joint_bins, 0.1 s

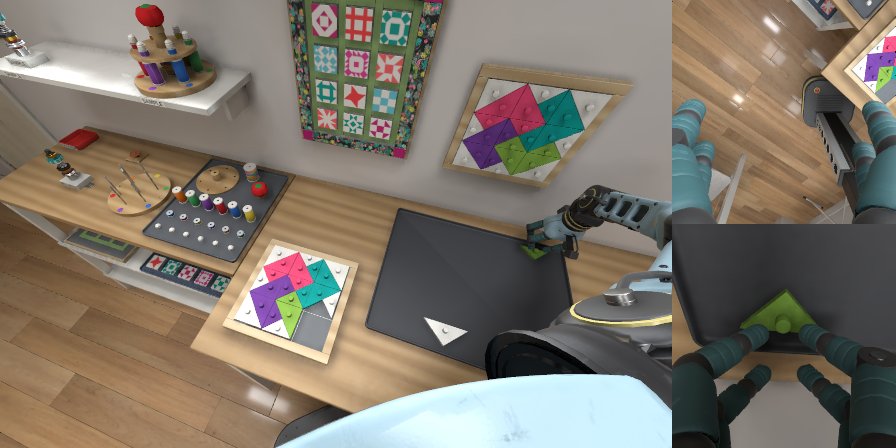R joints 29 81 -72 46 -60 42 78, 318 -729 41, 19 -12 -97, 57 82 0, 21, tips 19 -19 131, 19 19 131, -19 18 131, -19 -19 131. L joints 149 45 -131 64 -58 112 -80, 472 390 553, 0 0 -100, 0 -100 0, 112, tips 19 66 131, 19 -66 131, -19 -66 131, -19 66 131. Torso joints 811. Base. Head -21 52. Camera 123 -28 684, 57 -22 -79, -36 -93 0

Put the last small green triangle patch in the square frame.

128 127 128 127 128 128 128 28 128 128 128 128 128 128 128 128 128 128 128 128 128 128 128 128 128 128 128 255 128 128 128 128 128 128 128 128 128 128 128 128 128 128 128 128 128 128
